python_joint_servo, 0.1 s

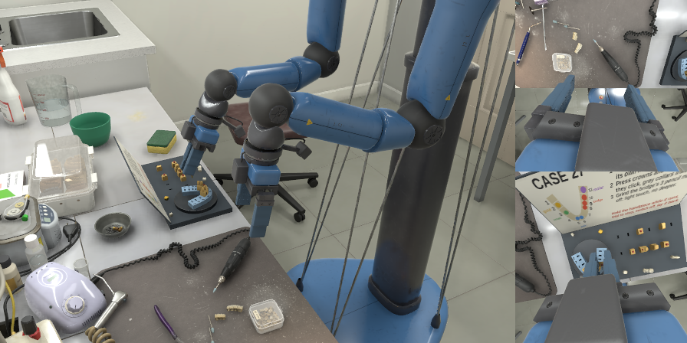R joints -10 -4 102 -7 -73 15, 497 -164 96, 42 -4 -91, -8 -100 1, 13. L joints -8 4 109 0 -102 -3, 482 157 164, 17 -3 -98, -19 -98 0, 94. Torso joints 754. Base. Camera 795 812 716, -38 -76 -53, -89 45 -1
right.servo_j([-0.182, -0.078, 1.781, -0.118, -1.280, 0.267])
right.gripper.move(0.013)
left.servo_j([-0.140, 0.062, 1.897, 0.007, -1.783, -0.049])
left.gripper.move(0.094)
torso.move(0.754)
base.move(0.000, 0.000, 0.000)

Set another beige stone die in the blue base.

right.servo_j([-0.259, -0.049, 1.737, -0.246, -1.324, 0.595])
right.gripper.move(0.009)
